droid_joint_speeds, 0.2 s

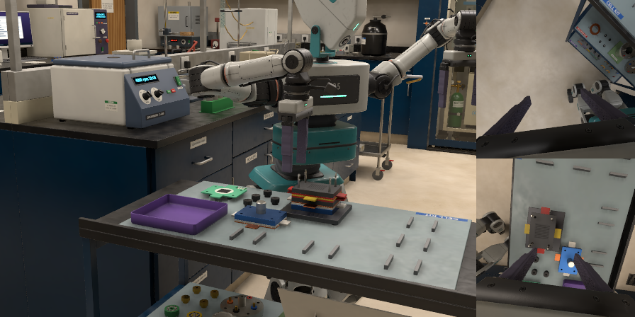R joints 107 54 -92 88 -80 103 -6, 489 -329 156, 0 0 -100, 66 -76 0, 94. L joints -1 124 25 110 130 -96 30, 336 355 256, 0 0 -100, 0 -100 0, 128. Torso joints 262. Base. Camera 1742 -1033 521, -89 39 -24, 40 92 1

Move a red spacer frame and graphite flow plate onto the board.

[-0.04, -0.40, 0.08, 0.08, 0.09, -0.04, 0.49, 0.27, 0.00, 0.00, 0.00, 0.00, 0.00, 0.00, 0.00, 0.00, 0.000, 0.000, 0.000, 0.00]
